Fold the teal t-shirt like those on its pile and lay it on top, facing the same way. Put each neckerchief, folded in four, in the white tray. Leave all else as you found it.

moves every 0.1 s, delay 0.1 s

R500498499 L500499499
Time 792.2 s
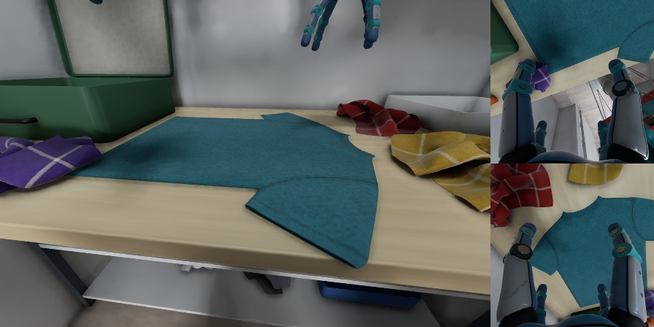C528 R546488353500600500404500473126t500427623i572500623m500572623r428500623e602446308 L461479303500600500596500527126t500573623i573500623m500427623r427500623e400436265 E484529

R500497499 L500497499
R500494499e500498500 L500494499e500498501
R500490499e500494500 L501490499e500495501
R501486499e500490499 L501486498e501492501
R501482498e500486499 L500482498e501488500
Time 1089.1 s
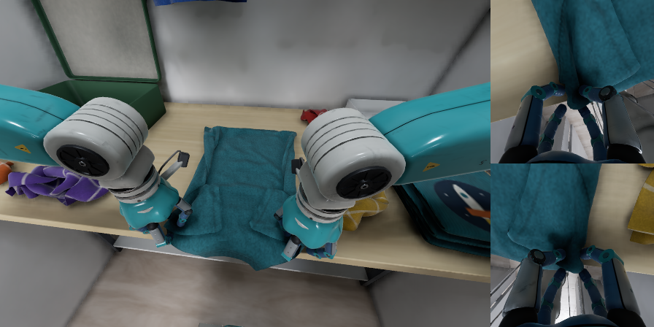C542 R525579286501600507574504433031t500479623i523500623m500523623r478500623e593504278 L463579294501600507595497530030t500522624i523500623m500478623r478500623e393505284 E505542

Rt500511496i486500494m500485494r514500494
Rt500506498i492500497m500492497r508500497
Rt500500501i501500501m500500501r499500501
Rt500498502i503500503m500504503r496500503
R500493499t500497502i504500503m500505503r495500503 L499494499
R501486499i503500502 L498487500t500501500i501500500m500498500r499500500
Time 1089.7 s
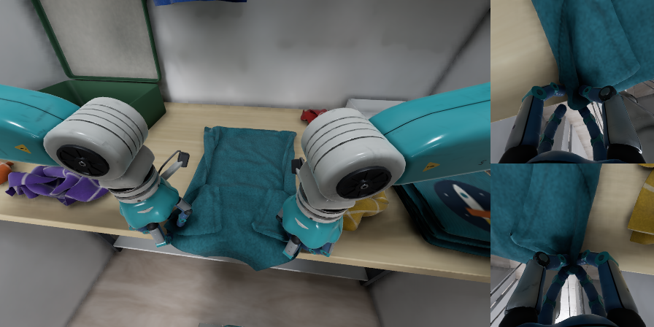C542 R525579286501600507574504433012t500488620i514500620m500513619r487500619e593504278 L463579294501600507595497530030t500522624i522500623m500478623r478500623e393505284 E505542

R503479500500501500500t500498501i503500501m500503501r497500501 L497479501500499500500t500503500i503500500m500497500r497500500
R505475500t500494501i505500501m500505501r494500501 L497474501499497500500
R506470506499503501500t500491502i508500502m500508502r492500502 L496470507498493500500i502500500
R508467514498505501500t500491501m500508502r492500502 L495467516498490500500e495479508
R510467523498506500500m500505501e510475506 L495467524498489500500
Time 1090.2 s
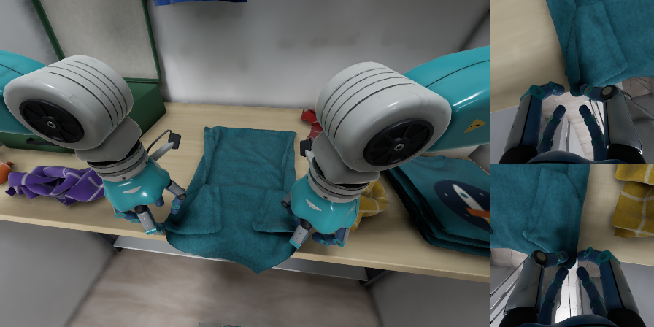C542 R527568287501600506572504431025t500481623i520500622m500520622r480500622e597498280 L462568295501600506594497535036t500525624i525500623m500476623r475500623e391500286 E505542

R512468529497506500500 L496468532498489500500
R512472534497506501500 L497473536498488500500
R511477537498505501500 L498477539498488500500
R509484537499505500500 L501484538499490499500
R506491536501504500500 L502491536501492499500
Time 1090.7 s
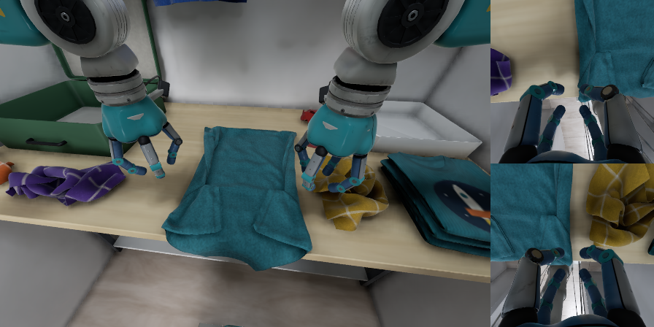C542 R533553304500600502564501424036t500475623i524500623m500524623r475500623e601486282 L460553313500600502584499555036t500525624i525500623m500475623r475500623e391489291 E505542

R504496535504502500500 L503496535503495500500
R504498534506501499500 L504498534506499499500
R504499535507500499500 L505499535508500499500
R503500536508500499500 L505500536508500499500
R503501537508500499500 L506500537508500499500
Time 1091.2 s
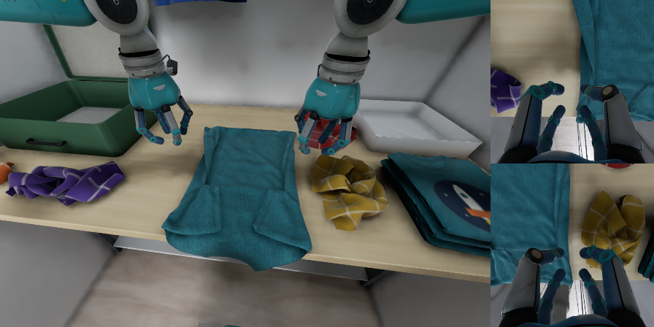C542 R536551324501600508561506421036t500475623i524500623m500524623r475500623e598484284 L462551333501600509579494561036t500525624i525500623m500475623r475500623e398488295 E505542

R503501538508500499500 L507501537508500499500
R502501537508500499500 L507502536507500500500
R500502534507500499500 L507502533507500500500
R499502528506500499500 L507502527506500499500
R499501521504500500500 L506502520504500499500
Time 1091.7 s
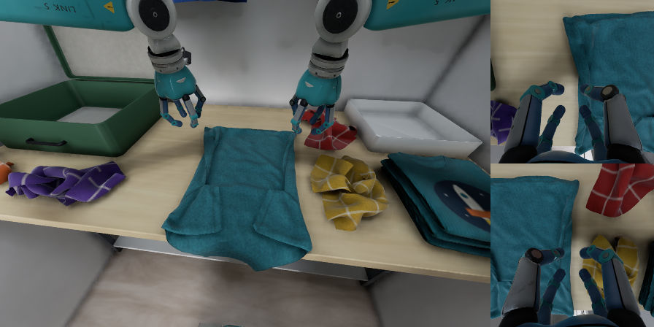C542 R537552345503598522562515423036t500475623i524500623m500524623r475500623e590484287 L466552354503598522579485560036t500525624i525500623m500475623r475500623e408488299 E505542

R500500511503500500500 L503500511503500500500
R500499503
hold
L500498499
hold
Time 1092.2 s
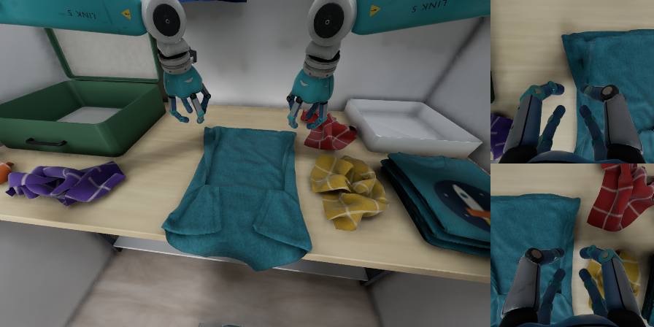C542 R537553351503596526562519424036t500475623i524500623m500524623r475500623e586484288 L468553360503597526579482559036t500525624i525500623m500475623r475500623e412489300 E505542

R501502500e500503501 L500501499e499502500
R500509499e500509501 L500508499e499508501
R500517499e500517501 L500517499e499516501
R500522499e499523501 L500523499e500522501
R500525499e499524500 L500526499e500523500
